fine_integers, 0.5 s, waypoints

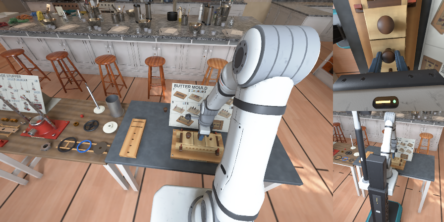R 440 -1 920, 0 0 -100, 100 -3 0, 30. Base. Camera 4 157 1563, 69 6 -72, 8 -100 0
43955,-55,91989,22496,21913,-27,3029,0,0,0

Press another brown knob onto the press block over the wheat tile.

43959,-51,90802,22495,21913,-26,0,19,0,0
